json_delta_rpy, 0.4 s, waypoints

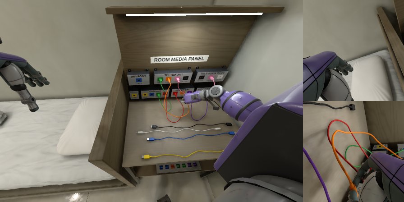R 467 -477 869, 61 -30 -74, 34 93 -10, 1, tips 18 34 107, 19 56 109, 7 45 63, -10 43 55. L 468 152 1187, 0 0 -100, -100 0 0, 96, tips 15 12 123, 21 -106 124, 4 -106 125, -13 -107 122. Base. Head -27 46. Camera 130 -36 1376, 62 -31 -72, -45 -89 0

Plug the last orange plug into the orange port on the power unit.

{"right": {"position": {"x": 42.9, "y": -18.4, "z": -3.0}, "rotation": {"roll": 0.0, "pitch": 0.0, "yaw": -0.1}, "grip": 0.00, "thumb": {"thumb_x": 1.0, "thumb_y": 11.8, "thumb_z": -6.0}, "index": {"index_x": 1.3, "index_y": -11.0, "index_z": -7.0}, "middle": {"middle_x": 0.0, "middle_y": 0.0, "middle_z": -0.1}, "ring": {"ring_x": 0.0, "ring_y": -0.8, "ring_z": 0.5}}, "left": {"position": {"x": 0.1, "y": 0.2, "z": 0.1}, "rotation": {"roll": -0.1, "pitch": 0.0, "yaw": 0.0}}}
